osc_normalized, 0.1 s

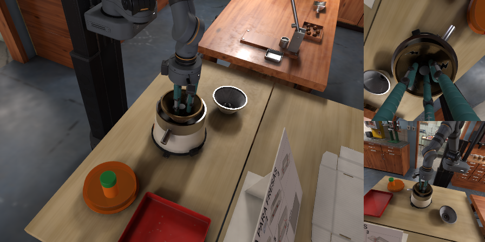R 491 -285 157, 1 -1 -100, -19 -98 0, 37. Camera 738 -919 835, -24 63 -74, 90 42 7

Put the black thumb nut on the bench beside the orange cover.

[0.000, 0.000, 0.000, 0.001, -0.001, 0.180, 0.99]
